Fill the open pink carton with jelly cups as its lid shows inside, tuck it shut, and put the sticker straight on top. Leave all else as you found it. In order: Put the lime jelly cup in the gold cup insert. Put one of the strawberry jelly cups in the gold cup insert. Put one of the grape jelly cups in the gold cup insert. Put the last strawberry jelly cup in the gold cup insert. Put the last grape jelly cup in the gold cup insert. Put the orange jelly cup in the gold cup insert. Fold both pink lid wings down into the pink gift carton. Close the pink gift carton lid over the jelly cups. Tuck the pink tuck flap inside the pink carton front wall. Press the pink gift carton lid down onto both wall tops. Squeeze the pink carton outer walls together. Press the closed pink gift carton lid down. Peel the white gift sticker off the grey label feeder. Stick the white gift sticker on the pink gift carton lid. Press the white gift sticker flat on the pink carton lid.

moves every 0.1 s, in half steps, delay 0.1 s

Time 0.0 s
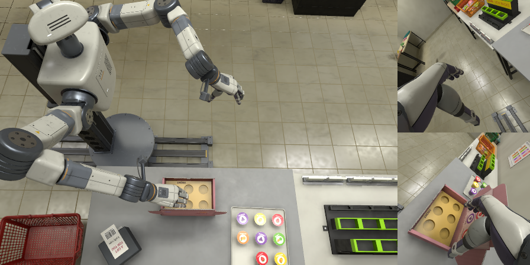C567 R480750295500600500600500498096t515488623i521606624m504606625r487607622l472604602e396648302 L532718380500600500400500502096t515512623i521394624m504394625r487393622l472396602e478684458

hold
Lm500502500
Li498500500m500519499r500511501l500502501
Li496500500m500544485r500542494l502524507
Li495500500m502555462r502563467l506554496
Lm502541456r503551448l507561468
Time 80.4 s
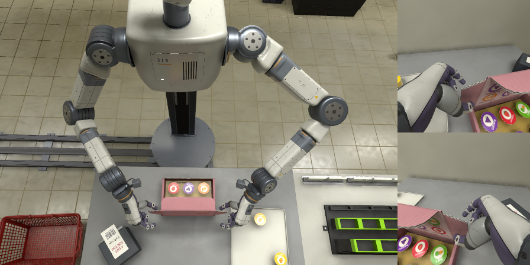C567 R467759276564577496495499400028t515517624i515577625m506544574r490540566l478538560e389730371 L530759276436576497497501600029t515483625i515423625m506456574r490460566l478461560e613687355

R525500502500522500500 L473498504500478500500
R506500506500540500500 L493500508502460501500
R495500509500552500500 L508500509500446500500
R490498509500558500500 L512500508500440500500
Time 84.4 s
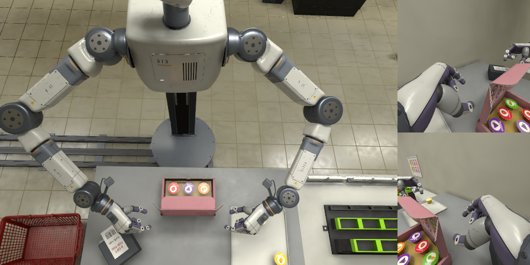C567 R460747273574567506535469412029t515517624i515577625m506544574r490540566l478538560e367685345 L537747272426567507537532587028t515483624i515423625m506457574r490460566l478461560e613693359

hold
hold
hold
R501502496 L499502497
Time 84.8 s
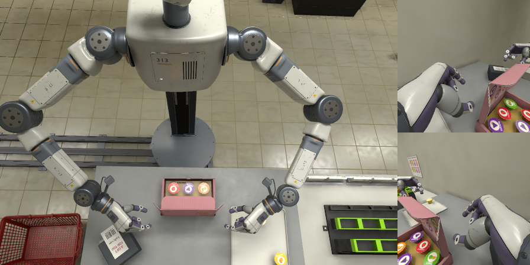C567 R460746273574568505535468412029t515517624i515577625m506544574r490540566l478538560e367685345 L537746273426567506536532588028t515483624i515423625m506457574r490460566l478461560e613693359

hold
R500500500 L500500500
hold
hold
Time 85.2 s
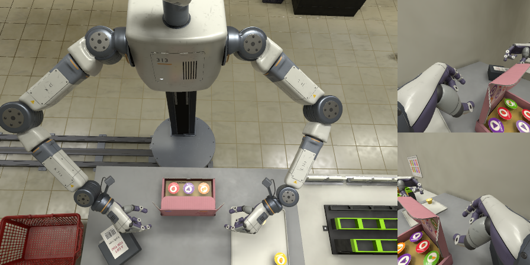C567 R460746273574567505535468412029t515517624i515577625m506544574r490540566l478538560e367685344 L537746273426567506536532588028t515483624i515423625m506457574r490460566l478461560e613693359

hold
R516506522t500505500i500495500 L485506520498500499500t500495500i500505500
R530512542497498501500 L472512539
R530510542t500505500 L471510541i500505500
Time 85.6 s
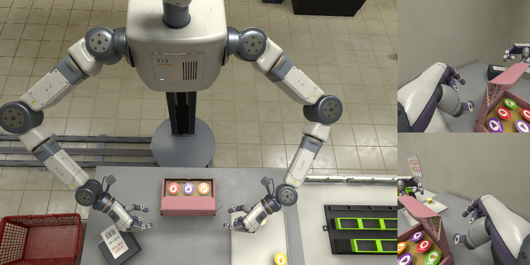C567 R462747275574568505535469412026t515519624i515575625m506544574r490540566l478538560e367685345 L535747275426567506537532587025t515481624i515425626m506457574r490460566l478461560e613693359

R521504526t500504500i501496500l500501500 L483504526498500499500t500494499i500507499m500500499r500500499l500500499
R511502516496500501500t500511498i501489498m500500498r500500498l501501498 L490502518496502499500t500499500i500501500m499500500l501500500
R509504518493498502500t500503500i500496500m500499500r500500499l501500500 L492504516494504498500t500495499i500507499m500500499l501500499
R506506519492496504500t500497500i499502500m500500501r500500501 L494504519492504497500t500502501i500498500m500500501l500500501
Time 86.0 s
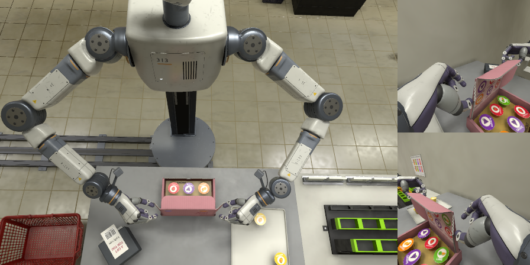C567 R466748281573568504536466413013t515527623i516567624m506544573r490540565l479539559e367689348 L531748280427568505537534586017t515476624i515430625m506457574r490460566l479461559e614694362

R506506521492496504500t500493501i499505501r500500501l500500501 L493506521491502497500r500500501
R508506522492498504500t500494501 L492506523492502497500t500504501
R510506520493498502500t501496501 L490508522494502498500
R513506519495498503500 L487506519494502498500
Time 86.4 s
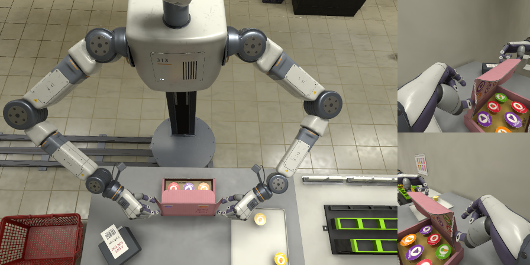C567 R467750285571570502539463416020t514522624i515571625m506544574r490540566l479539559e366692351 L530750284428570503540537584019t514477624i516429625m506457575r490460566l478461560e615695365

R516506516496498501500 L484506518496502499500
R519504513 L480506514496502499500
R521506511498500499500 L477506513t501502500
R525504508497500501500 L476504509498500499500
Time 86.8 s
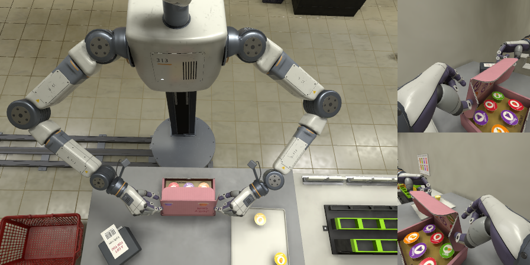C567 R470751288570571501540461417022t514521625i515571625m506544574r490540566l479539559e366695353 L527751287429571501541540582020t514478624i515429625m506457575r490460566l478461560e615696367

R525504506t502500500 L477504505498500499500t502501500
R517504506496498501500 L483504507496500499500
R509506510493498502500t502501500 L490508509492502497500t502499500
R504506508t502501500 L495506509
